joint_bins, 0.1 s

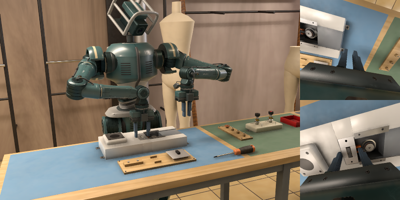R joints 75 26 -98 115 -109 84 -88, 339 -54 61, 1 -3 -100, 0 100 -3, 50. L joints 64 53 -71 129 77 -97 73, 342 185 135, -1 -1 -100, -1 100 -1, 17. Torso joints 456. Base. Camera 1665 -470 556, -92 32 -23, 34 94 -3

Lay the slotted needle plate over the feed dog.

129 128 129 129 130 129 128 135 128 128 128 128 128 128 128 39 128 128 128 128
